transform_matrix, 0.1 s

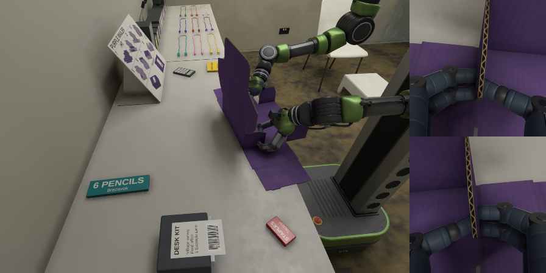R 587 -115 15, 69 11 -72, 16 -99 0, 0, tips 0 -8 128, 12 7 130, -12 7 130. L 546 122 15, 69 12 -72, 17 -99 0, 0, tips 0 7 128, 12 -7 130, -12 -7 130. Base. Camera 754 655 571, -4 -73 -68, -100 8 -3
right matrix: 0.708 0.162 0.687 0.587 0.119 -0.987 0.110 -0.115 0.696 0.004 -0.718 0.015; gripper: 0.000; thumb: 0.000 -0.008 0.128; index: 0.012 0.007 0.130; middle: -0.012 0.007 0.130
left matrix: 0.707 0.168 0.687 0.546 0.120 -0.986 0.117 0.122 0.697 0.000 -0.717 0.015; gripper: 0.000; thumb: 0.000 0.007 0.128; index: 0.012 -0.007 0.130; middle: -0.012 -0.007 0.130
base: 0.000 0.000 0.000

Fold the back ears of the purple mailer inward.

right matrix: 0.709 0.162 0.687 0.587 0.119 -0.987 0.110 -0.115 0.695 0.004 -0.719 0.016; thumb: 0.000 -0.005 0.126; index: 0.012 0.003 0.128; middle: -0.012 0.002 0.127
left matrix: 0.709 0.167 0.685 0.546 0.120 -0.986 0.115 0.123 0.695 0.001 -0.719 0.014; thumb: 0.000 -0.006 0.119; index: 0.012 0.004 0.123; middle: -0.012 0.007 0.119
